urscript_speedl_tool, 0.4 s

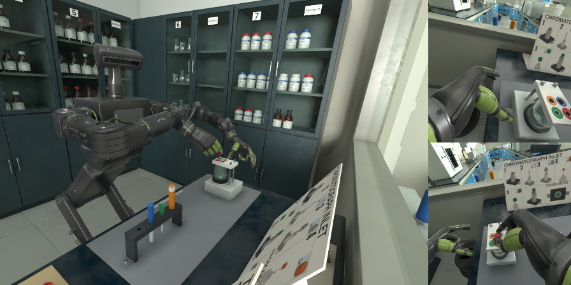R 35 275 808, 57 71 42, 60 -1 -80, 3, tips 15 34 124, 16 61 126, 6 44 67, -10 41 59, -21 40 54. L 144 355 891, -16 70 -70, -98 0 22, 96, tips 15 12 123, 24 -106 124, 6 -106 125, -10 -40 66, -21 -39 60. Base. Camera 1310, 2 29 96, 100 -7 0

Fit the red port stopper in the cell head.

speedl(in_tool([-0.013, -0.004, 0.011, 0.00, 0.00, 0.00]), a=5) # right
rq_move(255) # right
set_thumb([0.000, 0.000, 0.000]) # right
set_index([0.000, 0.000, 0.000]) # right
set_middle([0.000, 0.000, 0.000]) # right
set_ring([0.000, 0.000, 0.000]) # right
set_little([0.000, 0.000, 0.000]) # right
speedl(in_tool([0.000, 0.000, 0.000, 0.00, 0.00, 0.00]), a=5) # left
rq_move(0) # left
set_thumb([0.000, 0.000, 0.000]) # left
set_index([0.000, 0.000, 0.000]) # left
set_middle([0.000, 0.000, 0.000]) # left
set_ring([0.000, 0.000, 0.000]) # left
set_little([0.000, 0.000, 0.000]) # left
set_base([0.000, 0.000, 0.000])
